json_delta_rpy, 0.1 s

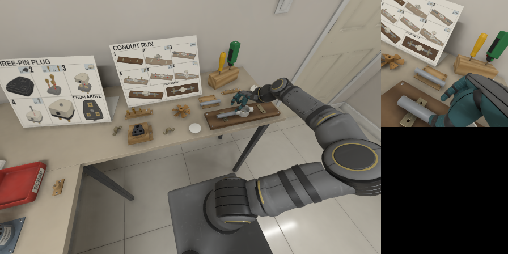R 434 -197 80, 1 43 -90, 100 -3 0, 19, tips 13 18 105, 13 61 106, 5 37 62. Base. Head -16 53. Camera 11 138 578, 58 -16 -80, -27 -96 0

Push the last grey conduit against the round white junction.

{"arm": {"position": {"x": 16.7, "y": 8.0, "z": -0.4}, "rotation": {"roll": -0.3, "pitch": -0.2, "yaw": 0.3}, "grip": 0.24}}
